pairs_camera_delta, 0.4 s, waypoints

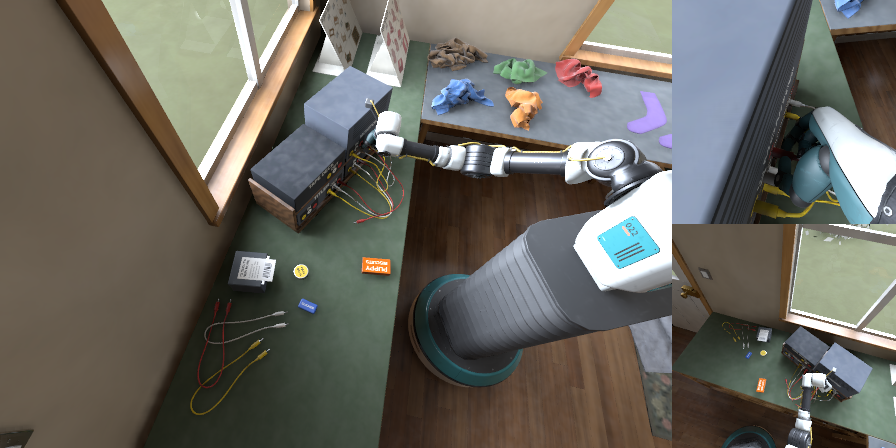R 109 -299 1204, -59 38 71, 59 -40 70, 0, tips 15 36 106, 18 57 108, 7 45 63, -10 43 56, -22 41 51. Base. Camera 1054, 3 -48 -88

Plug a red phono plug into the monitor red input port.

position x=-4 y=-4 z=+0 rotation rx=+0.4 ry=-0.6 rz=-0.1 thumb thumb_x=+7 thumb_y=+26 thumb_z=-19 index index_x=+6 index_y=-26 index_z=-21 middle middle_x=+0 middle_y=-1 middle_z=+0 ring ring_x=+0 ring_y=+0 ring_z=+0 little little_x=+1 little_y=-1 little_z=+0 | base forward=+0 left=+0 turn_left=+0.0
